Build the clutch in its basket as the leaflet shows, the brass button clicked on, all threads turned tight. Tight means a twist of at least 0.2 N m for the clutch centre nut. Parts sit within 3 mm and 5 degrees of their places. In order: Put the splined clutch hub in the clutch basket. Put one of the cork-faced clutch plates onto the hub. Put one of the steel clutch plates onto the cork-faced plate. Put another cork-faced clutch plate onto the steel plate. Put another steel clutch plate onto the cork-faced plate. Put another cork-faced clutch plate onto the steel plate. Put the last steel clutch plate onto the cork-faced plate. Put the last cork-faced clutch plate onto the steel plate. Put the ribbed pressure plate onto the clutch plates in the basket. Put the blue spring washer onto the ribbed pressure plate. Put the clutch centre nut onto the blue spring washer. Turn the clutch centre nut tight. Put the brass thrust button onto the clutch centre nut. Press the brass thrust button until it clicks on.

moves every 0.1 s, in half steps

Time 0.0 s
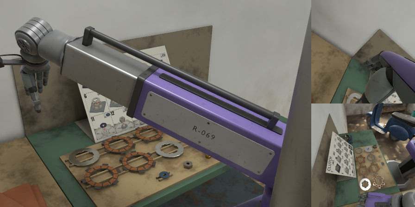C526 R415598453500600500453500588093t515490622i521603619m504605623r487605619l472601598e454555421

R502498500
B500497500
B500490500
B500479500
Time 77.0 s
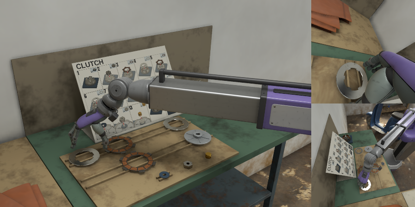C526 R444651475499600500400499501090t515495622i521600620m504600623r487601620l472598600e497600470

R486510481
hold
R502498500
hold
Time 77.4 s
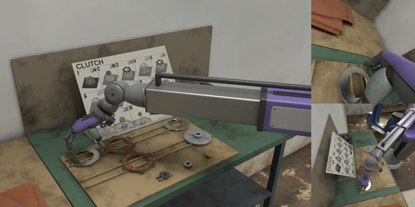C526 R442652472498600500400498499090t515495622i521600620m504600623r487601620l472598600e495601469

hold
hold
Ri500508497m500507500r500503500l500505497
Ri501507498m500514497r499514495l498506497
Ri502506498m500514497l498505497
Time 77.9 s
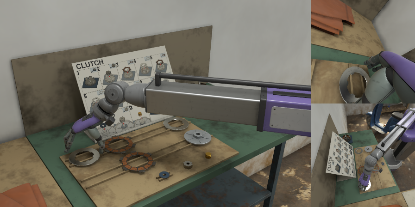C526 R442653472498600500400498499093t515495622i522606618m504610621r487609617l470603598e495602469

Ri502506498m500512497r498513494l498505497
Ri501506498m500508498r498513493l498505496
Ri500506497m500506498l498505496
Ri500506497r500507496l499504497
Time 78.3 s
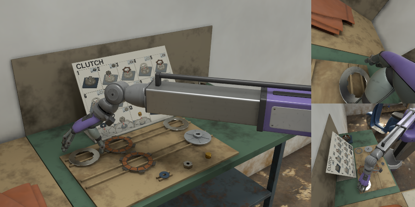C526 R442653472498600500400498499093t515495622i523612615m504620619r485624610l468609594e495602469

Ri500506497m500502499
Ri501506497r500501499
Ri501505497
Ri501505497r500501499
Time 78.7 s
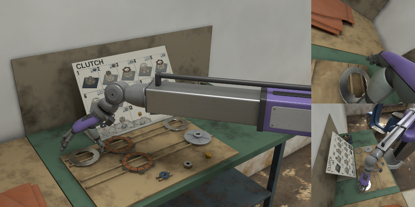C526 R442653472498600500400498499093t515495622i524619611m504621618r485626608l468610592e495602469

Ri500505496
Ri500505496
R502502500i500505496
R502508500500498500500i501505496
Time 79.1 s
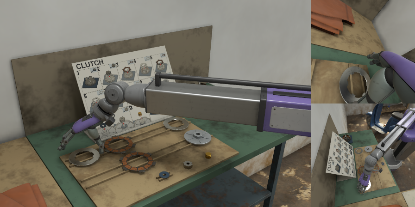C526 R442653472498600500400498499093t515495622i524626607m504621618r485627608l468610592e495602469

R502516500i501505496
R502520500500498500500
R502520500
R504520500
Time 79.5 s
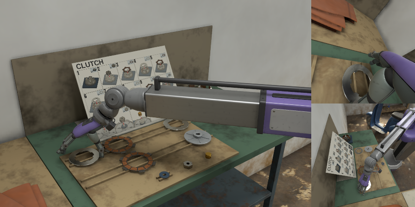C526 R442657472498600500400498498093t515495622i525630603m504621618r485627608l468610592e495605469

R504514500
R502508500
hold
R502498500
hold
Rm500490503
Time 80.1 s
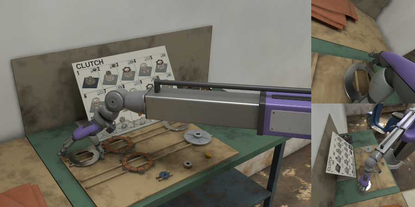C526 R442659472498600500400498498093t515495622i525630603m504621618r485627608l468610592e495607469

Rm500486505
Rm500486505
Rm500485503
Rm500485503
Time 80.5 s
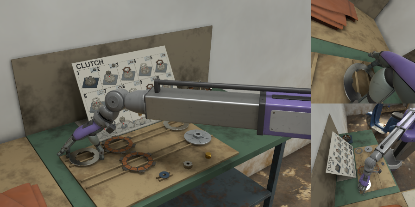C526 R442659472498600500400498498093t515495622i525630603m504606623r485627608l468610592e495607469

Rm500485502
Rm500485501
Rm500485501
Rm500485501
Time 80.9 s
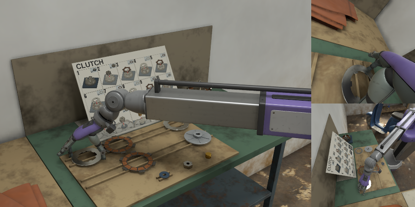C526 R442659472498600500400498498093t515489621i525630603m504598624r485627608l468610592e495607469

Rm500485500
Rm501486500
Rm501488500
hold
hold
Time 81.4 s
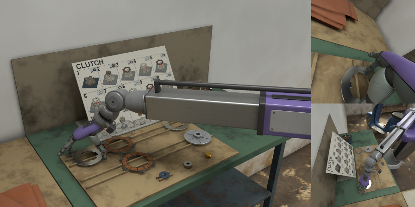C526 R442659472498600500400498498093t516487620i525630603m504595625r485627608l468610592e495607469

R502480500
R502462500
R502446500
R504444500
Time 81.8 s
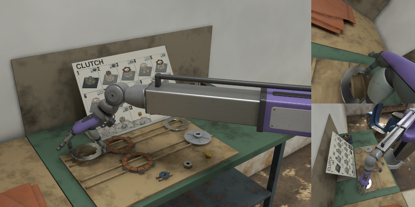C526 R442652472498600500400498498093t516487620i525630603m504595625r485627608l468610592e495603469

R502460500
hold
hold
hold
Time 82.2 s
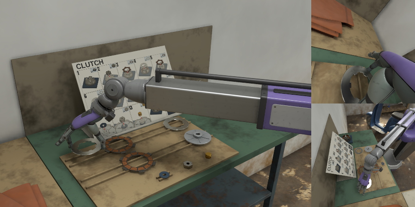C526 R442649472498600500400498498093t516487620i525630603m504595625r485627608l468610592e495599469

R517484510
R535472525
R559470547500502502500
R576478561500504500500
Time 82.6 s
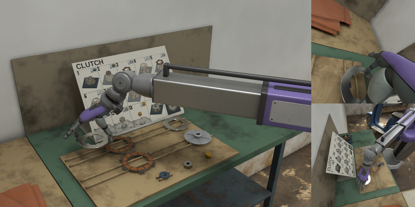C526 R450645478498600500400498499093t516487620i525630603m504595625r485627608l468610592e501596473

R587486570500506500500
R594486573500508500500
R596486577500508500500
R596486575502508500500
